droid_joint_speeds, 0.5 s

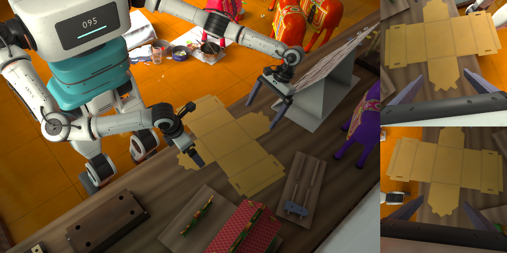R joints 60 2 -64 68 -118 80 -26, 516 98 51, 5 36 -93, 99 -14 0, 128. L joints 64 37 -38 32 -110 97 -111, 560 416 51, -5 -36 -93, -99 13 0, 128. Torso joints 339. Base. Camera 998 -308 951, -49 41 -77, 64 77 0

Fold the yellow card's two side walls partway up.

[-0.05, -0.07, -0.07, -0.17, -0.04, -0.12, -0.08, 0.00, -0.06, -0.06, -0.04, -0.10, -0.02, -0.15, -0.06, 0.00, 0.000, 0.000, 0.000, 0.000]
